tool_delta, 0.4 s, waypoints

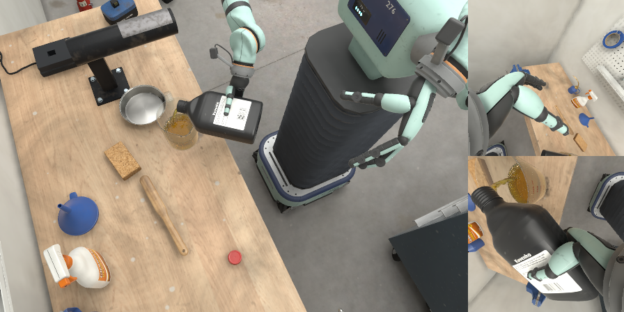R 4 797 436, -22 7 -97, 3 100 6, 50, tips 14 5 105, 17 68 105, 3 68 105. L 183 436 222, -88 47 6, -18 -44 88, 81, tips 13 10 103, 18 -89 104, 3 -89 105. Camera 1875, 2 93 38, 100 -3 0

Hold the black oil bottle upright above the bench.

R499507500500500494485t502541490i500470491m501484496 L500500500
